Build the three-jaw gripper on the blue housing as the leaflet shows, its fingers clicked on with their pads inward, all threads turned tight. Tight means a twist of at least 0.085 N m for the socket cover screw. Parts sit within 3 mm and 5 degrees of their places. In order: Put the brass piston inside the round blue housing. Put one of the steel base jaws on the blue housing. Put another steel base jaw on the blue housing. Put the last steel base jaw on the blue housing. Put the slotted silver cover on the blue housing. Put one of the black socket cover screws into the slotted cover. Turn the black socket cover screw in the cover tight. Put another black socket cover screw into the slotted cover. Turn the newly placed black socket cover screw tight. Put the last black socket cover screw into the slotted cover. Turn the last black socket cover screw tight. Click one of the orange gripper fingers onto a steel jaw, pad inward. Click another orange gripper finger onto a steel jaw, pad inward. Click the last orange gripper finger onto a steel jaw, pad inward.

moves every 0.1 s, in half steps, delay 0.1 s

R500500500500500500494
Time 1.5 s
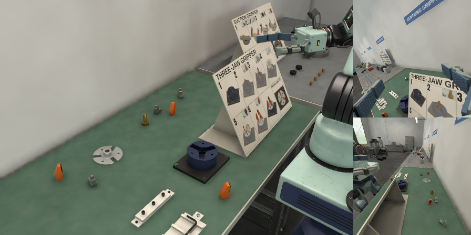C533 R572596507402508481482509598138e632525462

R483496502500502497500
R454490507500506492484
R422488510500510486500
R398488514499514482484
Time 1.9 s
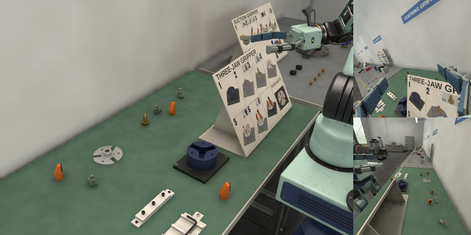C533 R565595509402512484486510598122e629523461

R383494516498518477500
R378502519498520474477
R376510523498524474500
R377520527498530474474
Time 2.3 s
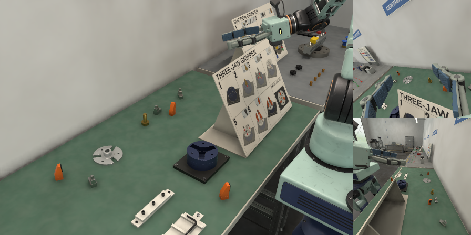C533 R539594513404528497501512599097e615513454

R380528533497534473500
R383534539495536472471
R390540543494540473500e453496494
R392546546494544473475e454506513
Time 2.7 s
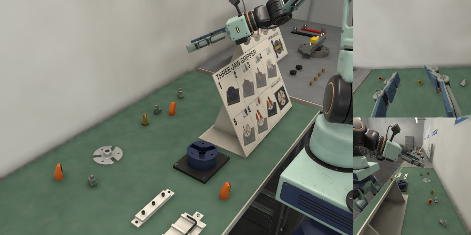C533 R510602522415549521531513594059e599509448

R397558542490544474500
R398568532487544474500
R412578520485540473500e448544565
R428582505484534474500e458558581
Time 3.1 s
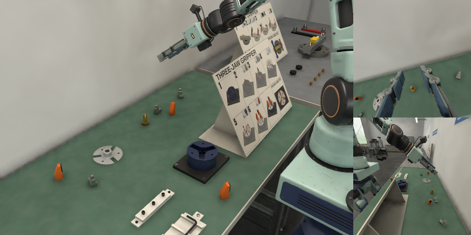C533 R490614528433564538558512581044e590513455

R442584497482532475500
R444596481481528474500
R450604467481524471500
R466600461484522471500
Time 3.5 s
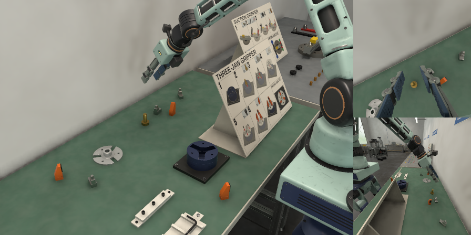C533 R476637525460583539578508562044e573530473

R477588458487518474500
R488566467489512480500
R495544477493506487500
R499520490497502494500
